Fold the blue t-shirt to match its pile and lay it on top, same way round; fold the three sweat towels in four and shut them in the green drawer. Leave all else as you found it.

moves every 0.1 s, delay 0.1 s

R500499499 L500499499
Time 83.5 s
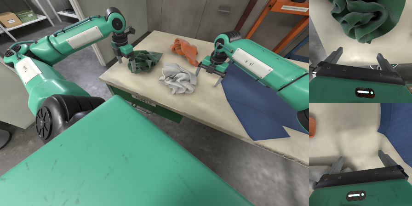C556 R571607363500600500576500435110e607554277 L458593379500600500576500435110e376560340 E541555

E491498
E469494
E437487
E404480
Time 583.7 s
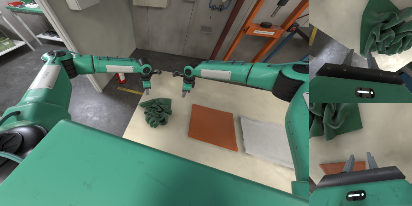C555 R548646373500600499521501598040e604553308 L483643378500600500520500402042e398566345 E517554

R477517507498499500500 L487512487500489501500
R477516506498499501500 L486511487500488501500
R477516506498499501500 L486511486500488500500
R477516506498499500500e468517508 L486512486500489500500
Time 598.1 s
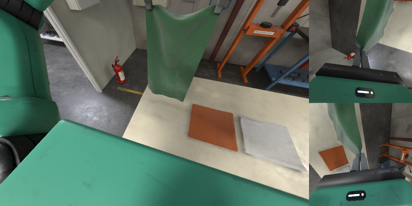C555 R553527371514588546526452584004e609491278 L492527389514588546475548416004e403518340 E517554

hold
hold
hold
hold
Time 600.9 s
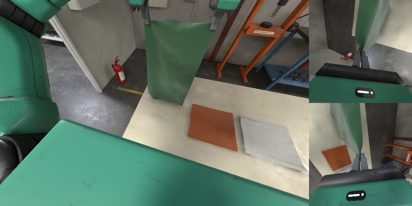C555 R553540366513590541526457586004e612495278 L489540385513590541474543414004e399523341 E517554

R495521478495500502500e506507502 L494521478495500502500
R494521477494500502500e505506501 L494520477494500502500
R493520477494500502500 L494520476494500502500
R493520477494500502500 L494520476494500502500
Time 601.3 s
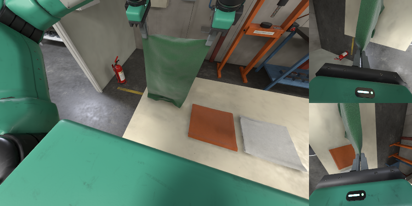C555 R550550357510594533527465590004e615497278 L487550377510594534473535410004e395527340 E517554

R494520477494500502500 L493520477494500502500
R494520476494500502500 L494520477493501502500e493506498
R493520476493500502500 L494520476493501502500
R494520477493500502500 L494519476494500502500
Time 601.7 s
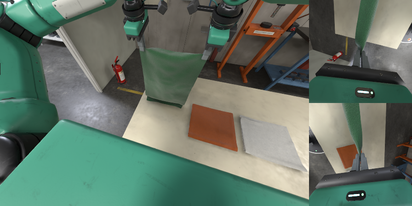C555 R547560348508596525528474592004e618500278 L484560367508597525472526408004e391530339 E517554

R494520477494500502500e503506503 L494519477494500502500
R494521477494500502500e502506503 L494520477493500502500
R494520477493500502500e502508504 L493521476493500502500
R493520477493500502500e503510505 L493520476493500502500
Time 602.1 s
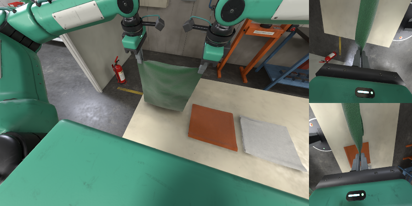C555 R544569338505599516529483594004e620503279 L481569357505599516471517406004e388534338 E517554

R493520477493500502500e503510506 L494520477493500502500
R494521476493500502500e503510505 L494520477493500502500
R494521477493500502500e502510506 L493520477493500502500
R494520477494500502500e502511506 L493520477494500502500
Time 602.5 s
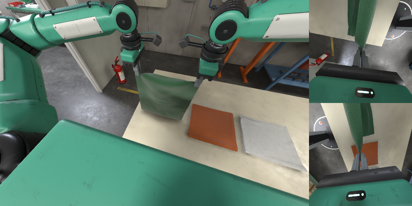C555 R541578328502600506529494596004e621506281 L478579347502600506471506404004e385538338 E517554

R493520477494500502500e502511506 L494520477494500502500
R494521478493500503500e502511506 L494520477493500502500
R494521478493500503500 L494520477493500502500
R494521477494500502500 L494520477494500502500
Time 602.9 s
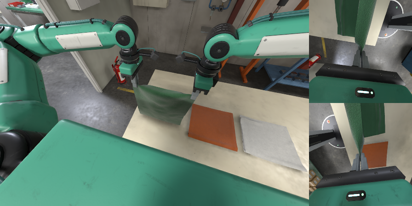C555 R539588319499600496529504596004e622511283 L475588338499600497471497404004e383542337 E517554

R494521477494500502500 L494520477494500503500
R493520477493500502500 L494520477493500503500
R493520477493500502500 L494520477493500502500
R494520478493500502500 L494520477493500502500
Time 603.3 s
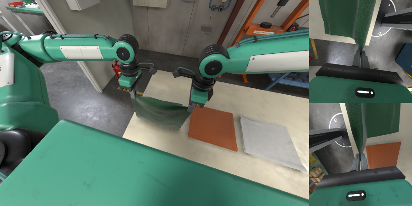C555 R535598309496599487529514595004e622516286 L472598328496599487472486405004e382546337 E517554

R494520478493500502500e499514508 L493520477493500502500
R494520477493500503500e499513507 L493519477493500502500
R494520477493500503500 L494519477493500502500
R494518478494500502500 L495518478493500502500
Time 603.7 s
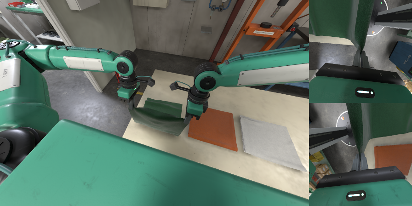C555 R533607300493597477528525593004e622522290 L469607319493597477472476407004e381552336 E517554

R497511486496500501500 L497511486e501505500
R499503495 Le500499500
hold
L500499499
